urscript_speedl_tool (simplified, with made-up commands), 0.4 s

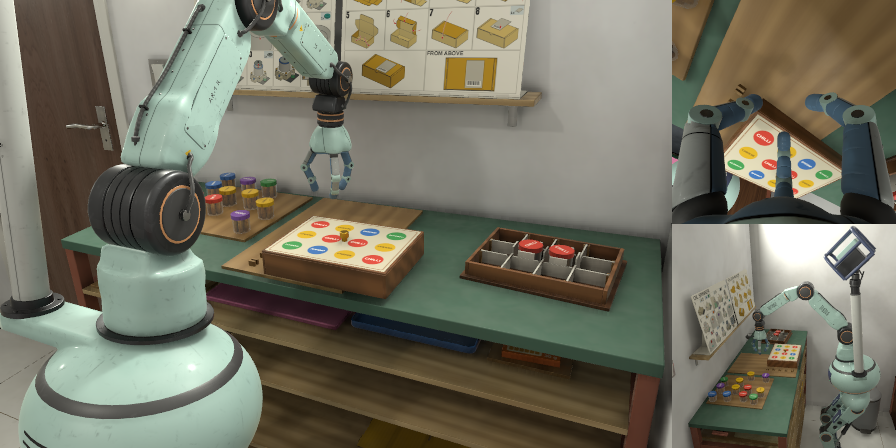R -34 420 1267, -6 100 3, 95 6 -30, 56, tips 0 -36 146, 31 18 146, -31 18 147. Base. Camera 535, -2 37 93, 100 5 0

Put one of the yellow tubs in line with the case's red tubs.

speedl(in_tool([0.052, -0.227, 0.031, 0.00, 0.00, 0.00]), a=5)
rq_move(155)
set_thumb([0.000, 0.000, 0.000])
set_index([0.000, 0.000, 0.000])
set_middle([0.000, 0.000, 0.000])
set_base([0.000, 0.000, 0.000])
